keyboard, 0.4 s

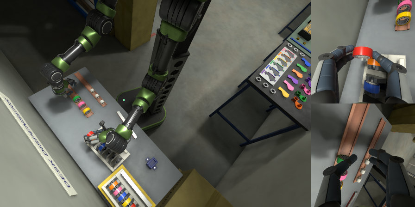R -351 971 541, 18 85 49, 20 -52 83, 27, tips 0 -23 146, 12 21 146, -12 22 147. L -188 941 246, -81 58 11, 48 54 69, 40, tips 0 29 145, 12 -28 146, -12 -29 146. Base. Camera 1916, 15 89 44, 99 -17 0

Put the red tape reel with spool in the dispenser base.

L> d70 f6 s58 i2 e4 l2 x15
